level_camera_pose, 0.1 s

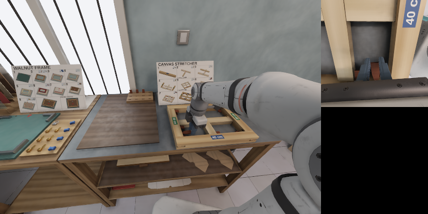R 163 425 371, 0 100 0, 20 0 -98, 19. Base. Camera 461, 0 60 80, 100 0 0
R541606343500600500520500402019 B500500500

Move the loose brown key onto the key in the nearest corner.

R541605342500600500530500405017
